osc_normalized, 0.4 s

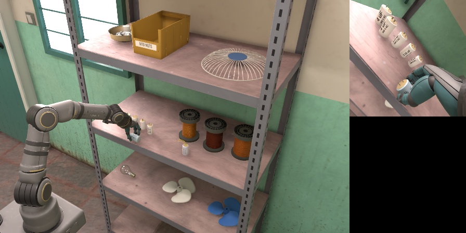R 574 -39 19, -3 -8 -100, 100 2 -3, 25, tips 13 20 104, 18 57 105, 4 58 105. Camera -337 -843 937, 71 44 -55, 53 -85 0

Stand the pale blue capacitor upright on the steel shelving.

[0.028, -0.097, 0.106, 0.350, -0.048, -0.112, 0.75, -0.004, 0.013, -0.005, 0.003, -0.013, -0.004, 0.000, -0.011, 0.000]
